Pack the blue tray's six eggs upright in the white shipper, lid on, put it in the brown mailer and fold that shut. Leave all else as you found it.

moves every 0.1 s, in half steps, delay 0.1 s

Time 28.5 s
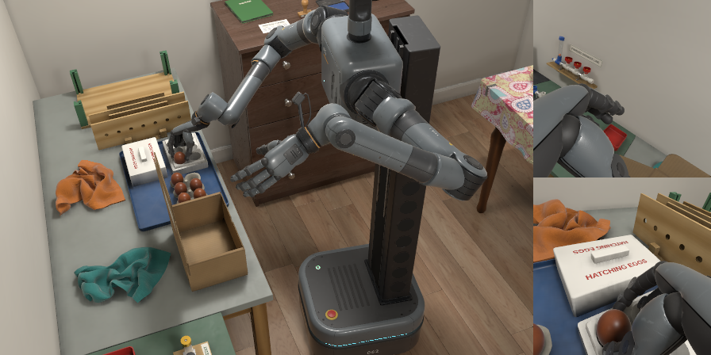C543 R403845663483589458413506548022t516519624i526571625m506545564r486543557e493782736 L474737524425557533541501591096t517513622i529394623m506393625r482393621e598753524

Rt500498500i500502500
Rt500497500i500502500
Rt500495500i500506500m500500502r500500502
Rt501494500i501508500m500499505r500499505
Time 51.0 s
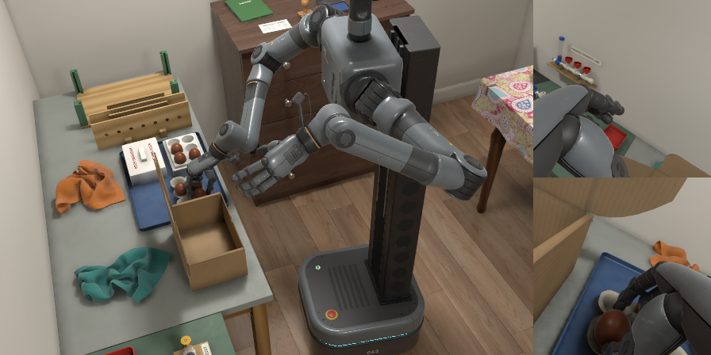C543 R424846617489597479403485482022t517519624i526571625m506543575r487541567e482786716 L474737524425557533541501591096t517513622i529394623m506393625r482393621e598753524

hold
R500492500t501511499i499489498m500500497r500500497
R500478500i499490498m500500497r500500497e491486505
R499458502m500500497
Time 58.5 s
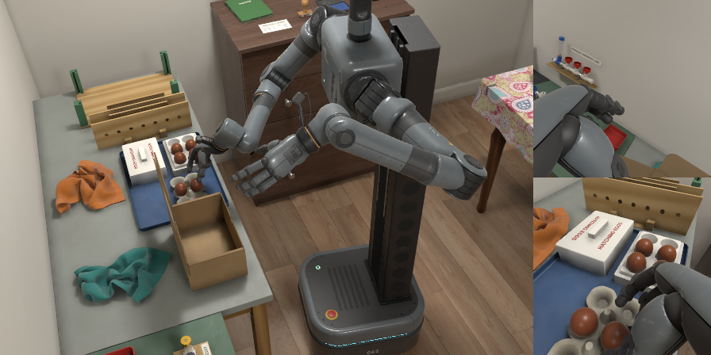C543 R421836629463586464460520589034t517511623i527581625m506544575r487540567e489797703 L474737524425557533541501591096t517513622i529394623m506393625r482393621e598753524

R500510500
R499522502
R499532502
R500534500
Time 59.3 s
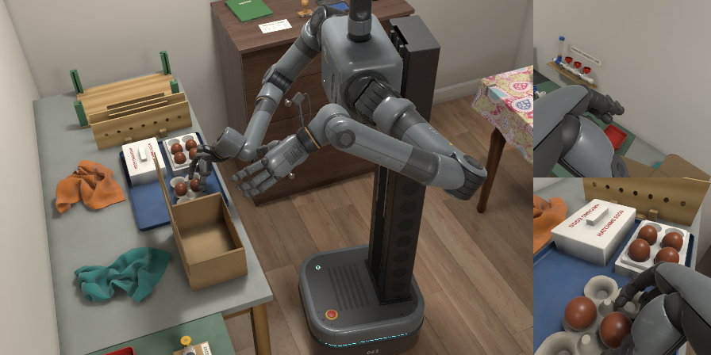C543 R421845629464586464460520589034t517511623i527581625m506544575r487540567e491799702 L474737524425557533541501591096t517513622i529394623m506393625r482393621e598753524

hold
Rt500503500i500497500
Rt500505500i499495500
hold
Rt500504500i499495500
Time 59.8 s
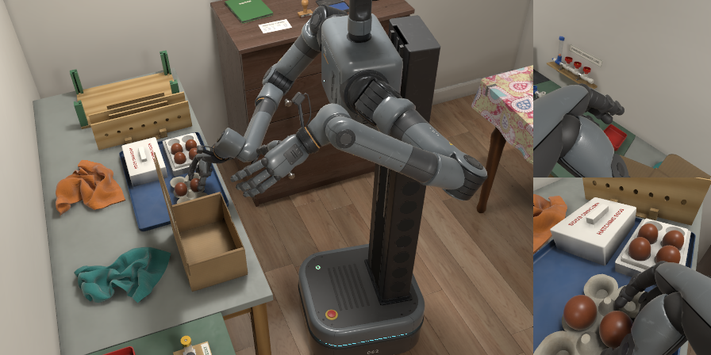C543 R421846629463586464460520589031t517513624i526578625m506544575r487540567e491799702 L474737524425557533541501591096t517513622i529394623m506393625r482393621e598753524

Rt500504500i499495500
Ri499495500
Rt500504500i499495500
Rt500504500i500498500
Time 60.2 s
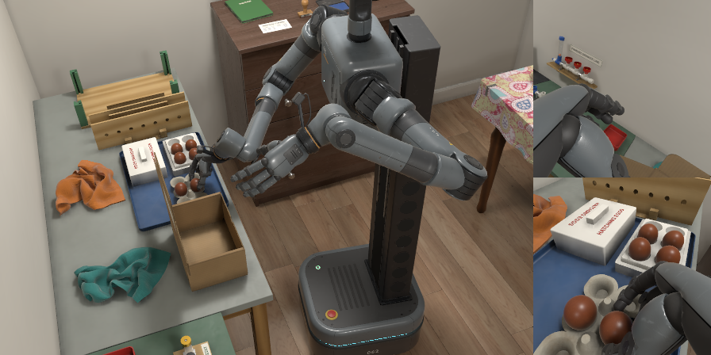C543 R421846629463586464460520589023t517518624i526572625m506544575r487540567e491799702 L474737524425557533541501591096t517513622i529394623m506393625r482393621e598753524

Rt500504500i500501500
Rt501502500i500496499
Rt501506499i500491498m500500498r500500498
Rt501509498i499487497m500500497r500500497
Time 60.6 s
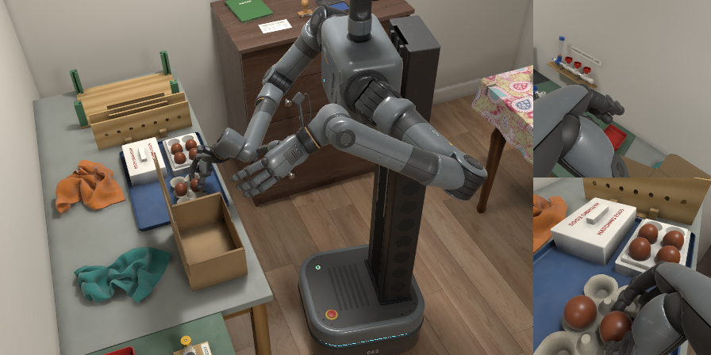C543 R421846629463586464460520589021t517520624i526572625m506544575r487540567e491799702 L474737524425557533541501591096t517513622i529394623m506393625r482393621e598753524

R500498500
R500486500t501510498m500500497r500500497
R500470500m500500497r500500497e490492502
R500450500m500500497e486490507
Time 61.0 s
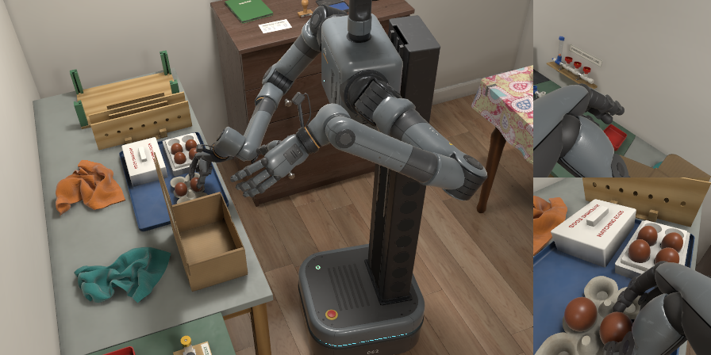C543 R420844629464586464460520589020t516520623i526569625m506544571r487540563e490799702 L474737524425557533541501591096t517513622i529394623m506393625r482393621e598753524

R498436509m500500497r500500497e487488510
R487440531501492498500e492484535
R474454559501482498500m500500497r500500497e497478563
R466476578498476499500e508474585
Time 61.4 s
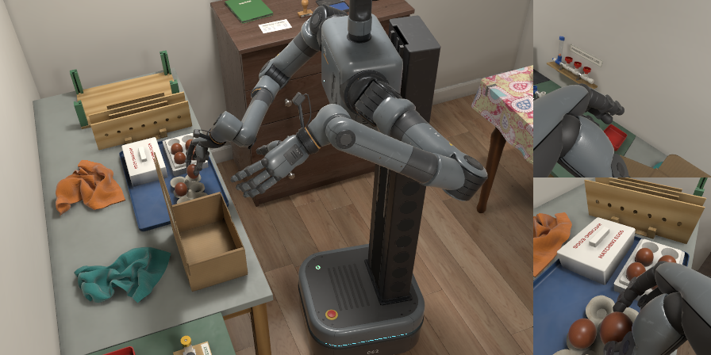C543 R419831633466586463456520587020t516520623i526569625m506544568r487540560e488796706 L474737523425557534541501591096t517513622i529394623m506393625r482393621e599753524

R460490589498472499500m500500497r500501498e515468591
R459496593500472500500e521462590
R459496593500472500500e522458583
R460496592500472500500m500501499r500501499e524456575
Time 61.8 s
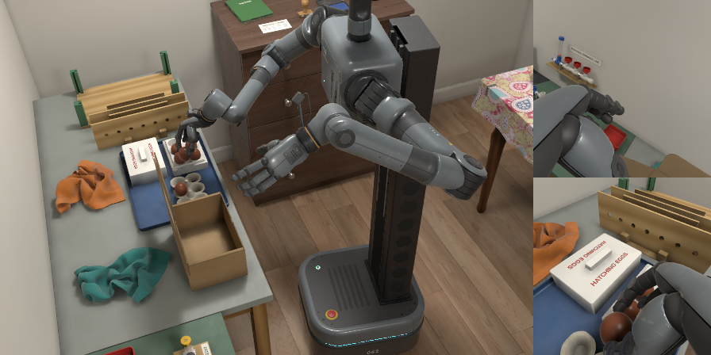C543 R410829653474586456439521576020t516520623i526569625m506544565r487541558e491789725 L474737524425557534541501591096t517513622i529394623m506393625r482393621e598753524

R458494590500472500500e523454566
R458496590500472500500e519450558
R460498592500472500500e517450551
R461498587500472500500e511452540
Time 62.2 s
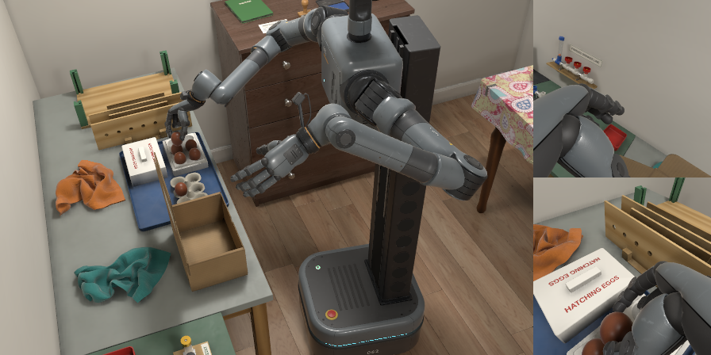C543 R401829673485586451424521561020t516520623i526569625m506545564r487542557e495779740 L474737524425557534541501591096t517513622i529394623m506393625r482393621e598753524

R466500575500476500500
R477508549502482501500
R488514524502488501500
R496512507500494500500
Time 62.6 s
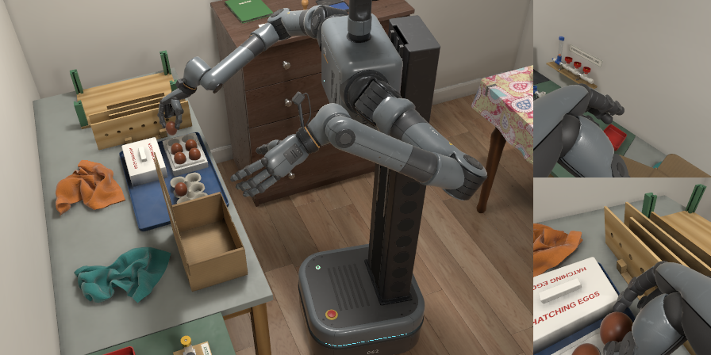C543 R395830686493586449414521547020t516520623i526569625m506545564r487542557e497771746 L474737524425557533541501591096t517513622i529394623m506393625r482393621e598753524

R500504503
hold
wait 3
R501500498
Rt503511499r500501500
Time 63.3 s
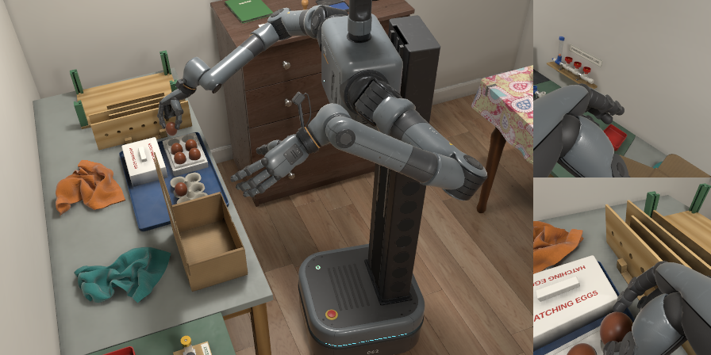C543 R395831687494586449414521546020t516520623i526569625m506545564r487542557e497770746 L474737524425557533541501591096t517513622i529394623m506393625r482393621e598753524

R501500498
hold
hold
hold
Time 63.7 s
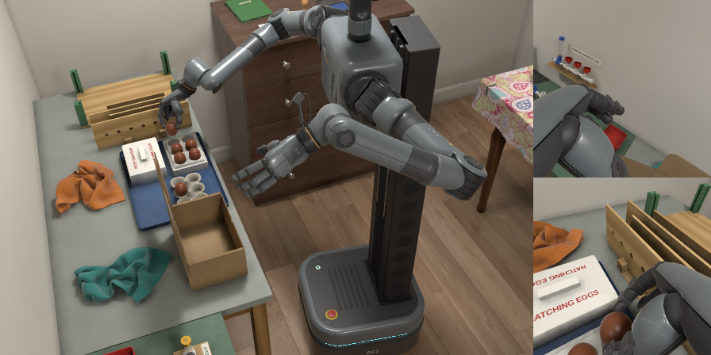C543 R395831687494586449414521546020t517520624i526569625m506545564r486543557e497771746 L474737524425557533541501591096t517513622i529394623m506393625r482393621e598753524

R500512500
R500524500
R500534500
R499540502
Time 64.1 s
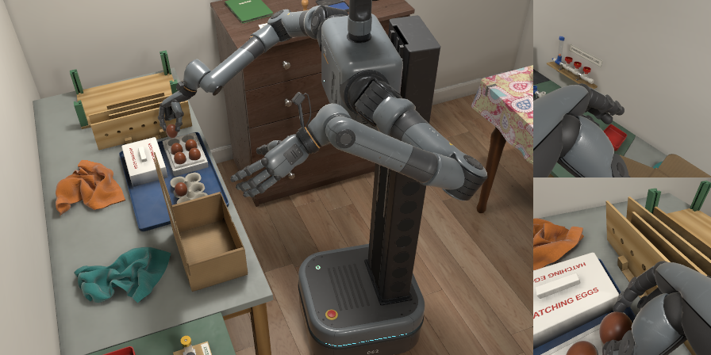C543 R395833687494586449414521546020t517520624i526569625m506545564r486543557e497772745 L474737524425557533541501591096t517513622i529394623m506393625r482393621e598753524

R500536500
R500530500
R500526500
R500522500
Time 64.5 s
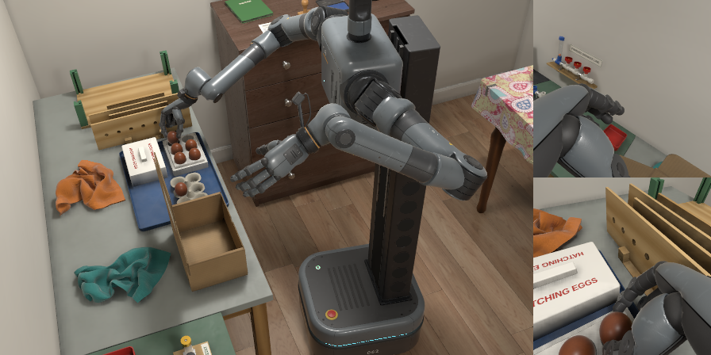C543 R395841687494586449414521546020t517520624i526569625m506545564r486543557e497776743 L474737524425557533541501591096t517513622i529394623m506393625r482393621e598753524

R500512500
hold
hold
Rt501508498i499492498
Rt501503500i500497500
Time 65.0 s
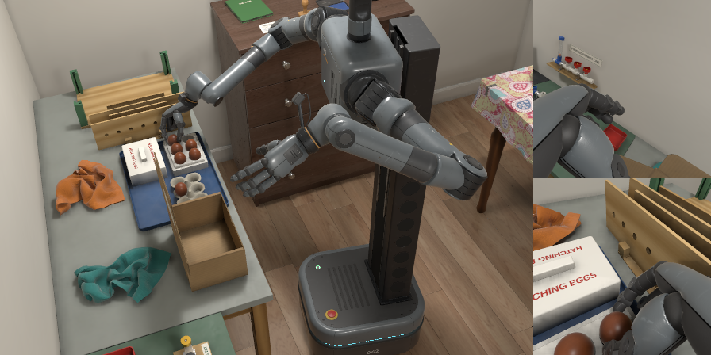C543 R395844687494586449414521546020t517520624i526570625m506545564r486543557e497777742 L474737524425557533541501591096t517513622i529394623m506393625r482393621e598753524

Rt500499500i500501500
Rt500498500i500501500
Rt500498500i500501500
Rt500497500i500502500
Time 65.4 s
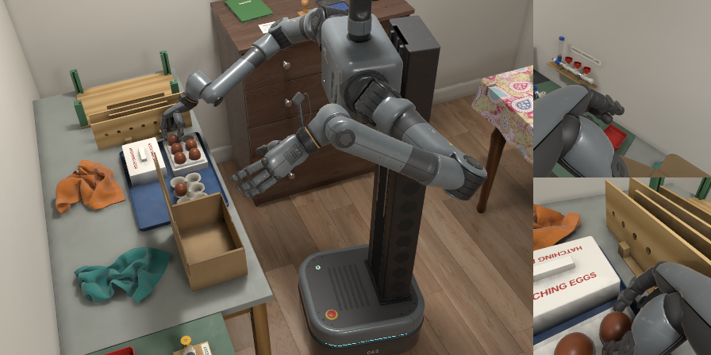C543 R395844687494586449414521546022t517519624i526572625m506545564r486543557e497777742 L474737524425557533541501591096t517513622i529394623m506393625r482393621e598753524

Rt500495500i500505500m500500502r500499501
Rt500493500i501510500m500499505r500499505
Ri501508500m500500506r500497507
Ri500504500m500500506r500498507
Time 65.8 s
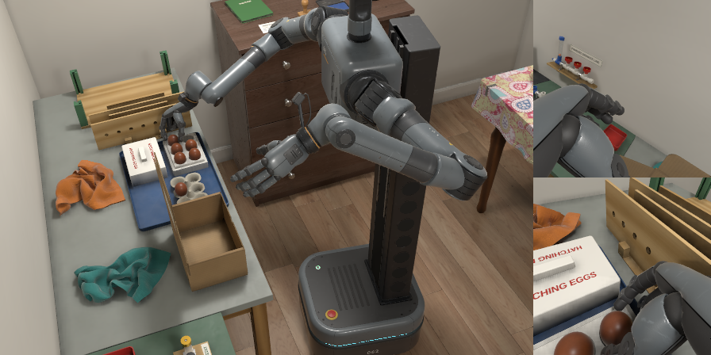C543 R395844687494586449414521546029t517515624i526577625m506545566r487542558e497777742 L474737524425557533541501591096t517513622i529394623m506393625r482393621e598753524

Rm500500506r500499505
Rm500499505r500500503
R500498500r500500502
R500484500
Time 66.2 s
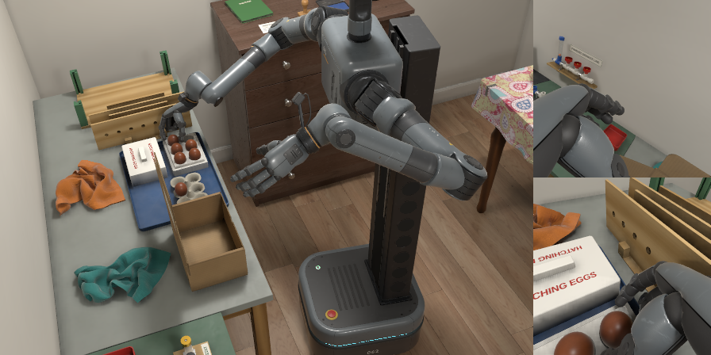C543 R395844687494586449414521546034t517511624i527581625m506544573r487540566e497777742 L474737524425557533541501591096t517513622i529394623m506393625r482393621e598753524

R501464498
R503442490502498501500e494470516
R505432473500494503500
R510454438500486503500
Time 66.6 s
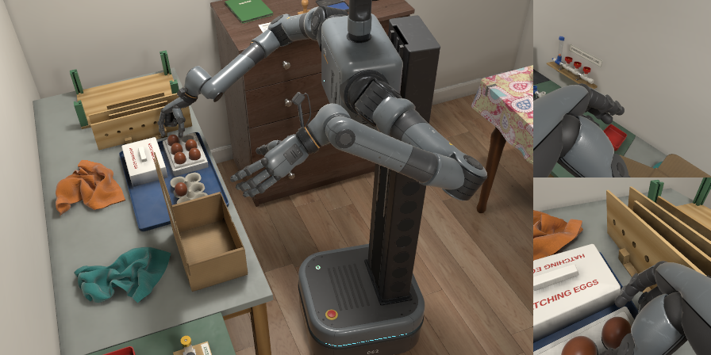C543 R395837686493586450413520546034t517511624i527581625m506543575r487540567e497774744 L474737524425557533541501591096t517513622i529394623m506393625r482393621e598753524

R516486409502478504500
R518502395503476505500
R517504392502476507500e475522464
R519504393502476507500e472520461
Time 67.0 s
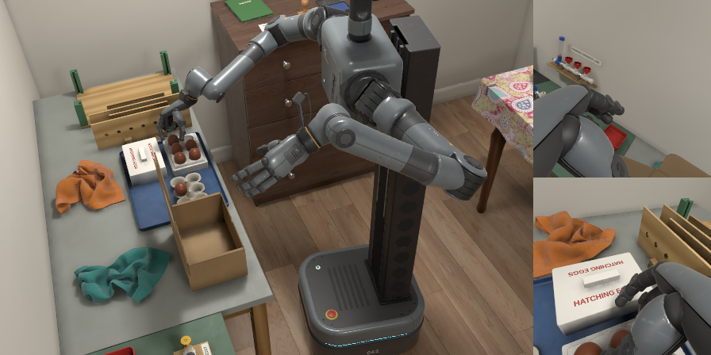C543 R398831668498587450407517533034t517511624i527581625m506543575r487540567e493776741 L474737524425557533541501591096t517513622i529394623m506393625r482393621e598753524

R519504396502476507500e472522458
R519504396501476506500e473522454
R519502396501478506500e473518451
R518506400503478505500
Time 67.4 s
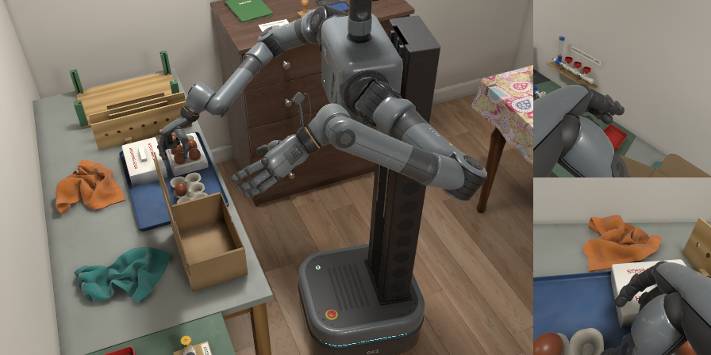C543 R403832645502587451402511516034t517511624i527581625m506543575r487540567e487780731 L474737524425557533541501591096t517513622i529394623m506393625r482393621e598753524

R515508411503478505500
R510516441502482504500
R505522473500488503500
R502516494
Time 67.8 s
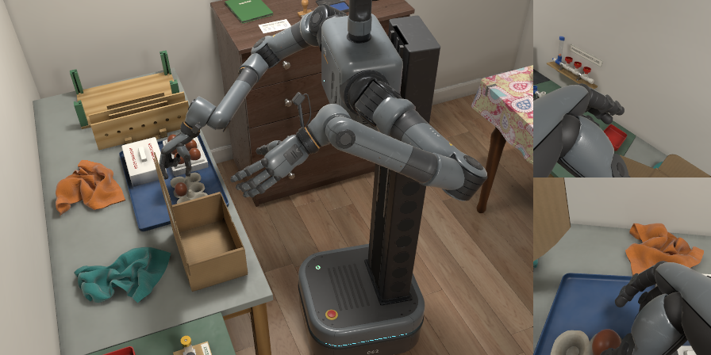C543 R406834626507589454400508500034t517511624i527581625m506543575r487540567e482783721 L474737524425557533541501591096t517513622i529394623m506393625r482393621e598753524

R500506500
hold
hold
R504510501
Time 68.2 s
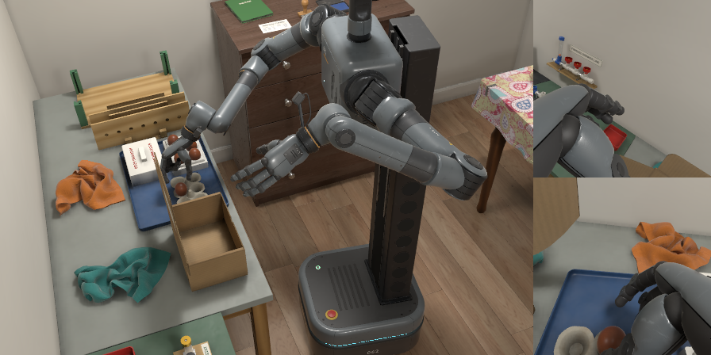C543 R406837625507588454400507498034t517511624i527581625m506543575r487540567e482784720 L474737524425557533541501591096t517513622i529394623m506393625r482393621e598753524

R507522501
R504530501
R502534501
R500534500
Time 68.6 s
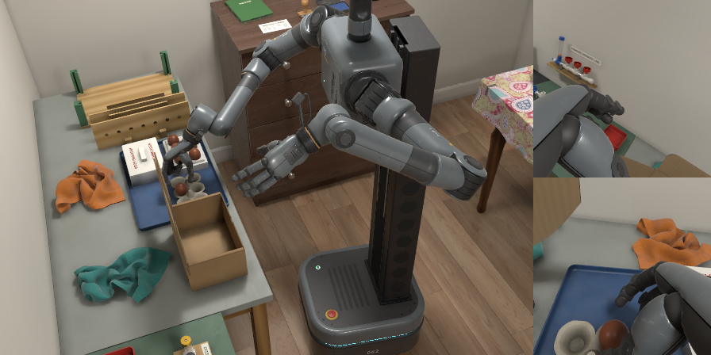C543 R407841625507588454400507498034t517511624i527581625m506543575r487540567e483786719 L474737524425557533541501591096t517513622i529394623m506393625r482393621e598753524

R500526500
R500514500
hold
hold
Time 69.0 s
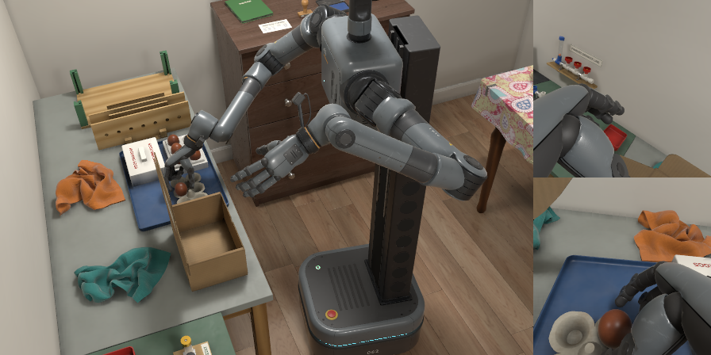C543 R407846625507588454400507498034t517511624i527581625m506543575r487540567e485788718 L474737524425557533541501591096t517513622i529394623m506393625r482393621e598753524

hold
Rt500504500i499495500
hold
Rt500504500i499495500
Rt500504500i499495500
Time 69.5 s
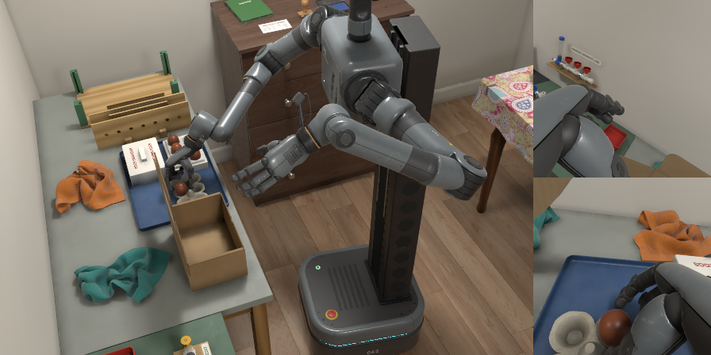C543 R407846625507588454400507498030t517513624i526577625m506543575r487540567e485788718 L474737524425557533541501591096t517513622i529394623m506393625r482393621e598753524

Rt500504500i499494500
Rt500504500i499494500
Rt500504500i500499500
Rt500501500
